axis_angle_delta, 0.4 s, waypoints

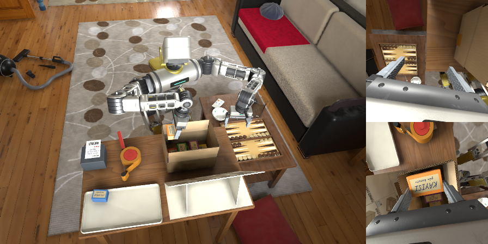R 361 -168 249, -7 -20 -98, -94 34 -1, 74. L 434 178 176, 0 0 -100, -51 -86 0, 109. Base. Camera 1025 -552 1215, -54 35 -76, 50 87 4

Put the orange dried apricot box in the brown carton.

right position: 0.1 0.0 -11.0; gripper: 7.0
left position: 0.0 0.0 0.0
base: 0.0 0.0 0.0
